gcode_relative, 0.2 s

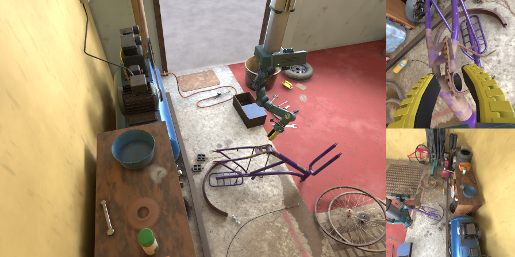R 333 -36 596, 16 -62 -76, -90 23 -37, 37. Base. Camera 1461 -891 2196, -65 13 -75, 22 97 -3

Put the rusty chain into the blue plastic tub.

G91 G1 X2.6 Y-5.0 Z-6.1 A0.0 B0.0 C0.0 S36.0
